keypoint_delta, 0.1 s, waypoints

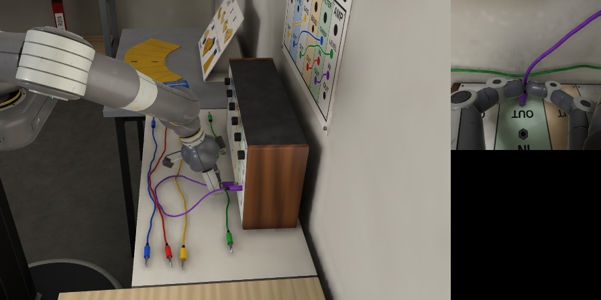R 5 792 984, 37 92 12, -13 -7 99, 0, tips 0 -14 158, 30 122 159, 0 10 160, -30 121 160. Camera 835, 2 57 82, 100 -3 0

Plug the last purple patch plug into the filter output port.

R518499501501500505502501496t500514492i500487510m500479487r500487509
